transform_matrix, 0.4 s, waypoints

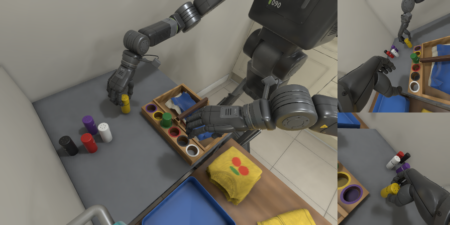R 635 -132 81, 0 -1 -100, 91 42 -1, 30, tips 15 27 124, 21 71 125, 4 73 125, -12 66 121, -28 69 109. L 510 180 192, 12 -12 -98, -69 70 -17, 55, tips 15 -12 124, 21 -82 125, 4 -82 125, -13 -83 122, -27 -85 109. Base. Camera 764 342 608, -37 -50 -78, -86 51 8
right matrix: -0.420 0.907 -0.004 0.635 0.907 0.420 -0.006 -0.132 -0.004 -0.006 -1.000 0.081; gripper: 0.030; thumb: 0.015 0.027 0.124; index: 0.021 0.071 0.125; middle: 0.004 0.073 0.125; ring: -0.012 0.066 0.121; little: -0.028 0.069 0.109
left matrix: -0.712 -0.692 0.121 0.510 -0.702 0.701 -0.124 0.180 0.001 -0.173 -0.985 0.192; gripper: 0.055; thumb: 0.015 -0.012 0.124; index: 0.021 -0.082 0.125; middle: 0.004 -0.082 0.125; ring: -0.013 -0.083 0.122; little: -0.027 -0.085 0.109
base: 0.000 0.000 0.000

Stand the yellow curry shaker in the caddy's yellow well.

right matrix: -0.421 0.907 -0.004 0.632 0.907 0.421 -0.006 -0.127 -0.004 -0.006 -1.000 0.106; gripper: 0.015; thumb: 0.016 0.038 0.121; index: 0.021 0.063 0.123; middle: 0.004 0.069 0.124; little: -0.028 0.068 0.109
left matrix: -0.712 -0.692 0.121 0.510 -0.703 0.701 -0.124 0.180 0.001 -0.173 -0.985 0.192; gripper: 0.056; index: 0.021 -0.081 0.125; ring: -0.013 -0.082 0.122
